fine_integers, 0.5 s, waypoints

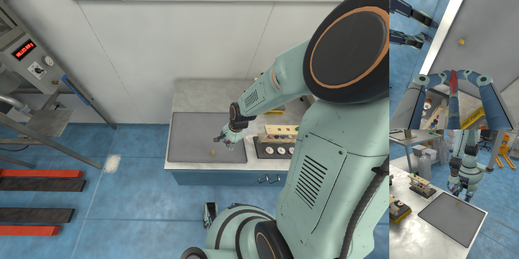R 354 54 147, 1 0 -100, 100 2 1, 12, tips 0 -14 146, 12 7 146, -12 6 146. Base. Camera 40 213 782, 52 2 -85, 3 -100 0
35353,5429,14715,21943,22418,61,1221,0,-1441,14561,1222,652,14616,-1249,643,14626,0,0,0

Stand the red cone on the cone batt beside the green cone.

37835,-3896,20817,21963,22424,-28,0,0,-736,14214,128,145,14018,-155,139,14031,-3,0,0
